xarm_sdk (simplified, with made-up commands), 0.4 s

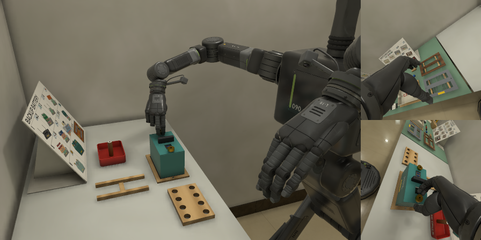R 397 -373 126, 0 -1 -100, 44 90 -1, 33, tips 15 23 125, 24 70 126, 6 70 125, -10 40 66, -22 39 59. L 417 281 340, 0 0 -100, -100 0 0, 96, tips 15 12 123, 21 -106 124, 4 -106 125, -13 -107 122, -28 -104 102. Base. Camera 751 561 627, -38 -82 -42, -91 42 0
right.set_servo_cartesian([397.0, -373.4, 125.9, -179.5, 0.0, 153.8])
right.set_gripper_position(289)
right.move_thumb(15.3, 22.7, 124.7)
right.move_index(23.7, 70.2, 125.6)
right.move_middle(6.5, 70.2, 125.4)
right.move_ring(-9.9, 40.2, 65.8)
right.move_little(-21.5, 39.4, 59.4)
left.set_servo_cartesian([417.2, 281.1, 340.2, 180.0, 0.2, -90.0])
left.set_gripper_position(850)
left.move_thumb(15.0, 12.0, 123.1)
left.move_index(21.1, -105.7, 124.2)
left.move_middle(4.0, -106.2, 125.3)
left.move_ring(-12.5, -106.9, 121.5)
left.move_little(-28.1, -104.4, 102.2)
base.move(0.0, 0.0, 0.0)

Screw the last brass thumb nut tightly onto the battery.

right.set_servo_cartesian([397.9, -372.6, 125.9, -179.9, 0.2, 205.0])
right.set_gripper_position(293)
right.move_thumb(15.1, 22.3, 124.7)
right.move_middle(6.4, 70.2, 125.4)
right.move_ring(-9.9, 40.3, 66.0)
right.move_little(-20.8, 39.5, 59.5)
left.set_servo_cartesian([417.9, 281.1, 339.9, 179.9, 0.1, -90.0])
base.move(0.0, 0.1, 0.0)
